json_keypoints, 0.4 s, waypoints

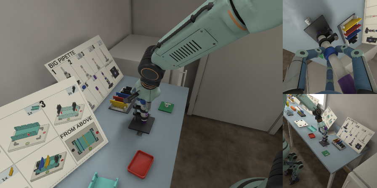R 372 -263 150, 19 -41 -89, 37 -81 46, 33, tips 0 -23 145, 23 11 146, -23 13 146. Camera 246 235 574, 22 -77 -61, -96 -28 1
{"arm": {"points": [348.5, -213.7, 256.4, 361.9, -241.9, 137.5, 381.6, -285.0, 161.9], "thumb": [0.0, -22.8, 145.1], "index": [22.8, 11.1, 145.6], "middle": [-22.6, 12.6, 145.7]}}

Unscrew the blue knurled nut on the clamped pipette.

{"arm": {"points": [328.8, -230.5, 257.7, 357.0, -254.2, 141.9, 382.9, -276.6, 159.1], "thumb": [0.0, -4.8, 137.1], "index": [-4.2, -1.9, 130.6], "middle": [5.4, 2.6, 131.7]}}
